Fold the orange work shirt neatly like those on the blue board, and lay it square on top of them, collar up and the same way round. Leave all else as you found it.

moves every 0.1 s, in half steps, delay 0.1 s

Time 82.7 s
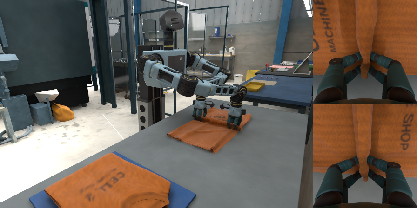C518 R611620496499600500563500577003t518488626i519507625m481509626r481492626e538551477 L569620530500600500437500423003t519511626i519492625m481490626r481510626e620558586

Rt500505500i500491498m500489497r500511497 Lt500493499i500510497m500514495r500487496
Rt500503501i500494499m500493499r500507499 Lt500496500i500506499m500509498r500491498
Rt500502501i500497500m500495500r500504500 Lt500498500i500504499m500507498r500494498
Rt500504500i500494498m500493498r500507498 Lt500496499i500507498m500509497r500491497
Rt500511496i500484493m500483492r500517492 Lt500488495i500518491m500520490r500481490
Rt500515493i500478488m500477487r500523487 Lt500481490i500527483m500529482r500471482
Rt500523487i500467477m500466476r500533476 Lt500477487i500532477m500535476r500466476
Rt500524485i500465474m500464473r500535473 Lt500477487i500532477m500535475r500465475
Rt500524486
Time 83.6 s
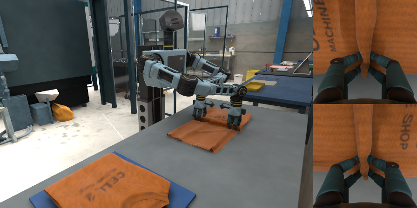C518 R611620496500600500563500577002t518489629i519507628m481509629r481492629e538551477 L569620530500600500437500423002t519511628i519492627m481490628r481509628e620558586

Rr500535473 Lt500476486i500532476m500535474
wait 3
R497500501 L499500502
R497490501e500488500 L499490502e500488500
R497476501e500472500 L500476500e500474500
R499458502e500458500 L498458499e500458500
R499442502e500448500 L497442501e500448500
R499434502e500444500 L497436501e501442498
R497440501e500444500 L499440502e500444500
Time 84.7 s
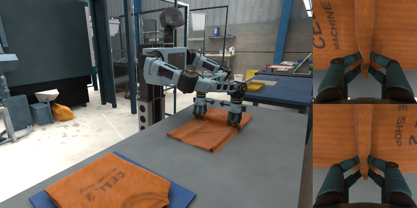C518 R611614496500600500563500577002t518489629i519507628m481509629r481492629e538546477 L569614530500600500437500423002t519511628i519492627m481490628r481509628e620553586

R497444501e502446501 L499444502e500446500
R497446501e502448501 L499446502e500448500
R499448502e502450501 L497448501e500448500
R497450501e501452503 L497450501e500450500
R497448501e501450503 L497450501e500450500
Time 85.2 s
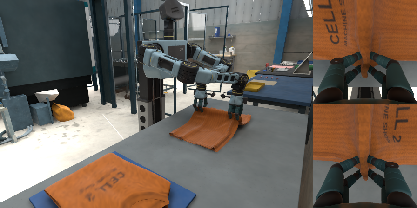C518 R611603496500600500563500577002t518489629i519507628m481509629r481492629e538534477 L569603530500600500437500423002t519511628i519492627m481490628r481509628e620542586

R497448501e501448503 L499448502e499448502
R497444501e502446501 L499446502e500446500
R499446502e502448501 L499448502e500446500
R499450502e501450503 L497452501e500450500
R499450502e501450503 L497450501e500450500
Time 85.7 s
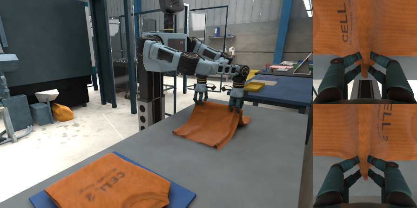C518 R611592496500600500563500577002t518489629i519507628m481509629r481492629e538524477 L569592530500600500437500423002t519511628i519492627m481490628r481509628e620531586

R497452501e501452503 L497450501e499450502
R497458501e499452504 L499456502e499452502
R497470501e501464506 L499470502e499462502
Le499478502
hold
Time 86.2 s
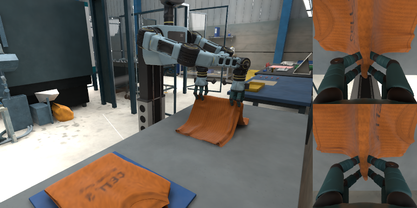C518 R611583496500600500563500577002t518489629i519507628m481509629r481492629e538514477 L569583530500600500437500423002t519511628i519492627m481490628r481509628e620522586

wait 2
L497498501
hold
R497496501 L497496501
R497486501 L497486501
R497472501 L497474501
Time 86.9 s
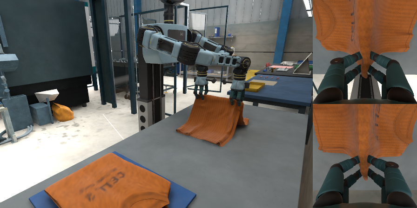C518 R611583496500600500563500577002t518489629i519507628m481509629r481492629e538513477 L569583530500600500437500423002t519511628i519492627m481490628r481509628e620520586

R499458502 L497460501
R497450501 L498452503
R497444501 L498444503
R497438501 L499438502
R497432501 L497432501
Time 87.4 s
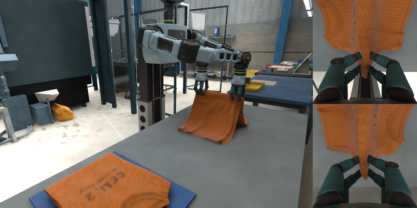C518 R611575496500600500563500577002t518489629i519507628m481509629r481492629e538510475 L569575530500600500437500423002t519511628i519492627m481490628r481509628e621518586

R497428501 L497428501
R499422502 L497424501
R499420502 L499422502
R496418502500500500500 L497418501
R496416502e503460495 L497418501
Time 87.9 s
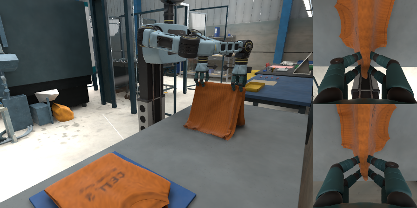C518 R611561496500600500563500577002t518489629i519507628m481509629r481492629e538505473 L569561530500600500437500423002t519511628i519492627m481490628r481509628e623512584

R497416501e505458496 L497418501e507444486
R497416501e507456500 L497418501e507432486
R497420501 L497420501e508424488
R497422501 L499422502e506428494
R496426495500506500500 L504426505500506500500e504436501
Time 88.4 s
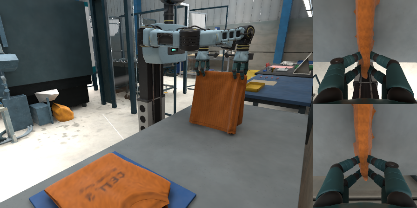C518 R611544496500600500564500577002t518489629i519507628m481509629r481492629e538497472 L569545530500600500437500423002t519511628i519492627m481490628r481509628e624501581

R495428490500512500500e504478501 L510430507500514500500e506438509
R490436482500520500500e497476498 L516436508500520500500e508442520
R490442479500524500500e496472495 L521440509500522500500e506452520
R488448475500526500500 L522448510500526500500e506464523
R486456474500528500500 L525456509501528498500
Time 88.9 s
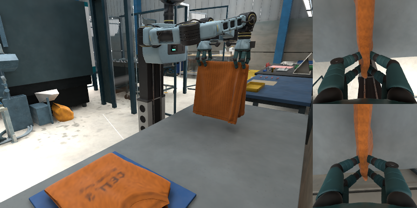C518 R610531494500600500570500571002t518489629i519507628m481509629r481492629e538491472 L572531531500600499430500429002t519511628i519492627m481490628r481509628e626488583

R484470473500530500500 L529470510501530498500e507480526
R483482472500532500500 L532484509501532498500e508478532
R481492471498536499500 L535494509499536497500e510486535
R479498470498538499500 L538498508499538497500e510494535
R478500471498540499500 L541498507499540497500r500465474
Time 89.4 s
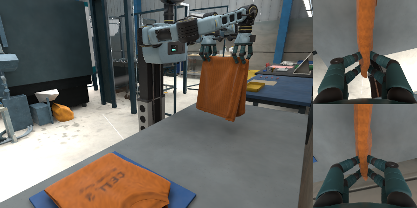C518 R608525488501600500584500555002t518489629i519507628m481509629r481492629e535488469 L578525533500600500416500445002t519511628i519492627m481490628r481509628e627484589

R475500472498540499500 L544498505499540497500
R474498474499542497500 L547498502499542497500
R471498474499542497500 L549500501498542496500
R470498476499544497500 L550500497498544496500
R469498478498544496500 L551498495499544494500
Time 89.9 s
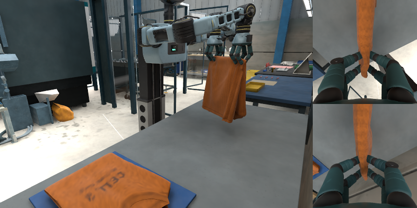C518 R603525482502600498596498529002t517489629i519507628m481509629r481492629e530489464 L587525533502600499404501471002t519510628i519492627m481490628r481509628e629485596

R470498480498546496500 L552498493499544494500
R470498483498544496500 L553498492499544494500
R468498486499544494500 L553498489497544493500
R469498489499544494500t501525485 L552498486498544492500
R469498492500544493500 L549498484498544492500
